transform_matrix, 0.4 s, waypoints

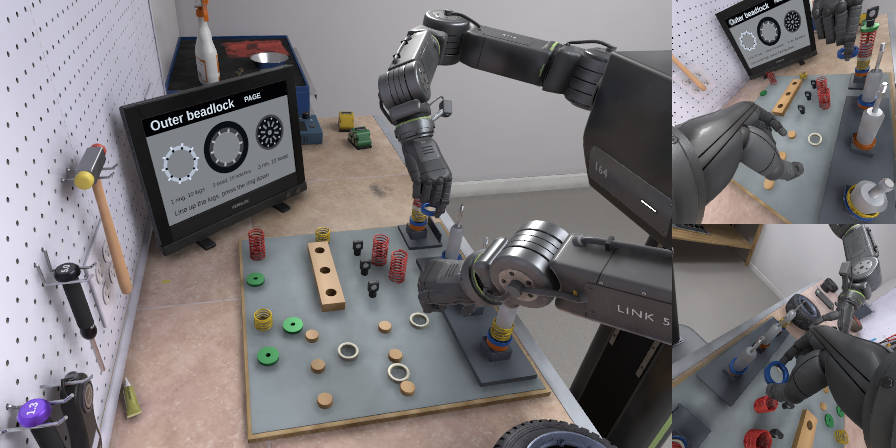R 420 -71 165, -7 0 -100, -16 99 1, 20, tips 13 15 104, 12 57 105, 5 38 54, -8 35 49, -18 34 44. L 462 120 132, -24 -25 -94, -74 67 1, 28, tips 13 -11 105, 13 -67 105, 5 -36 61, -8 -34 52, -18 -33 47. Base. Camera 717 581 601, -16 -81 -57, -98 18 3
right matrix: -0.985 -0.159 -0.070 0.420 -0.159 0.987 0.001 -0.071 0.069 0.012 -0.998 0.165; gripper: 0.020; thumb: 0.013 0.015 0.104; index: 0.012 0.057 0.105; middle: 0.005 0.038 0.054; ring: -0.008 0.035 0.049; little: -0.018 0.034 0.044
left matrix: -0.627 -0.741 -0.241 0.462 -0.696 0.671 -0.254 0.120 0.350 0.009 -0.937 0.132; gripper: 0.028; thumb: 0.013 -0.011 0.105; index: 0.013 -0.067 0.105; middle: 0.005 -0.036 0.061; ring: -0.008 -0.034 0.052; little: -0.018 -0.033 0.047
base: 0.000 0.000 0.000

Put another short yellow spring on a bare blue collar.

right matrix: -0.935 -0.349 -0.071 0.375 -0.349 0.937 -0.006 0.029 0.069 0.019 -0.997 0.197; gripper: 0.004; thumb: 0.013 0.022 0.103; index: 0.013 0.050 0.104; middle: 0.005 0.038 0.053; ring: -0.008 0.035 0.048; little: -0.017 0.033 0.044
left matrix: -0.166 -0.984 -0.065 0.586 -0.924 0.178 -0.339 0.077 0.345 0.004 -0.939 0.112; thumb: 0.013 -0.010 0.105; index: 0.012 -0.067 0.105; middle: 0.005 -0.036 0.062; ring: -0.008 -0.034 0.054; little: -0.018 -0.033 0.049
